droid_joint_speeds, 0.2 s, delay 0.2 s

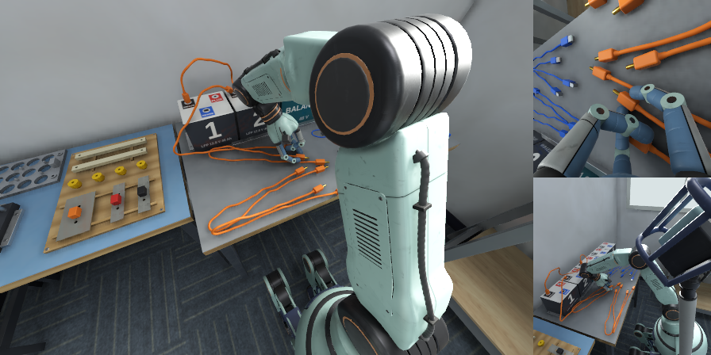R joints -3 16 90 -27 91 -36, 411 -88 24, -44 -47 -77, 52 56 -64, 31, tips 0 29 102, 18 10 146, -18 11 147. Torso joints 34. Base. Camera 87 180 448, 54 -24 -81, -41 -91 0

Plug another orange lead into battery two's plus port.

[0.00, 0.02, 0.02, 0.00, -0.04, 0.02, 0.78, 0.000, 0.000, 0.000, 0.000, 0.000, 0.000, 0.000, 0.000, 0.000, 0.000, 0.000, 0.000, 0.00]
